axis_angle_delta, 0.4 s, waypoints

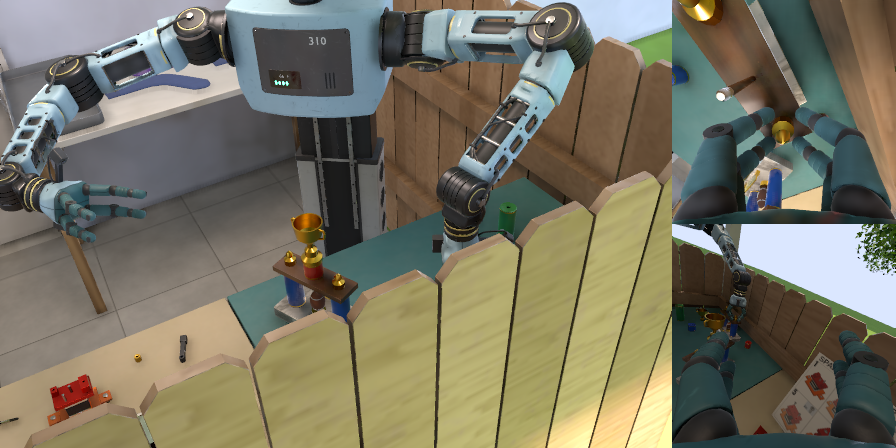R 542 -226 389, 16 98 -7, 93 -12 35, 112, tips 19 -66 131, 19 66 131, -19 66 131, -19 -66 131. L 396 338 156, 0 0 -100, 99 15 0, 21, tips 19 19 131, 19 -17 131, -19 -17 130, -19 18 131. Base. Camera 1304 374 1035, -75 -22 -62, -22 97 -8

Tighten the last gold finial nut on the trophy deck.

right position: 0.0 0.0 0.0; rotation: 0.95 0.31 0.00 0.1
left position: 0.3 -0.1 0.0; rotation: 0.00 0.00 1.00 56.9; gripper: 3.0; thumb: 0.0 0.3 0.0; index: 0.0 -0.5 0.1; middle: 0.0 -0.6 0.1; ring: 0.0 0.5 0.0
base: 0.0 0.0 0.0
